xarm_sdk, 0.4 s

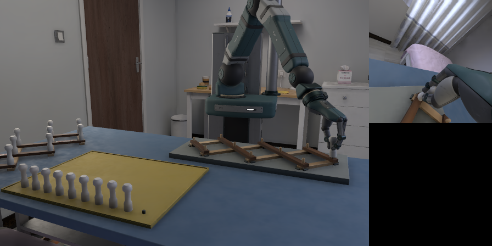R 513 385 856, 11 9 -99, 77 62 14, 3, tips 15 34 124, 24 50 125, 6 54 125. Base. Camera 1501 242 1127, -93 -30 -22, -31 95 -1
arm.set_servo_cartesian([513.4, 385.3, 855.9, 172.0, -0.1, 128.8])
arm.set_gripper_position(23)
arm.move_thumb(15.3, 34.3, 124.0)
arm.move_index(24.2, 49.7, 125.4)
arm.move_middle(6.2, 54.1, 124.8)
base.move(0.0, 0.0, 0.0)

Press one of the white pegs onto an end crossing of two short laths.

arm.set_servo_cartesian([513.3, 386.0, 852.2, 172.0, -0.1, 128.7])
arm.set_gripper_position(0)
arm.move_thumb(16.2, 46.9, 120.1)
arm.move_index(22.1, 45.5, 123.6)
arm.move_middle(5.8, 47.1, 121.3)
base.move(0.2, 0.0, 0.0)
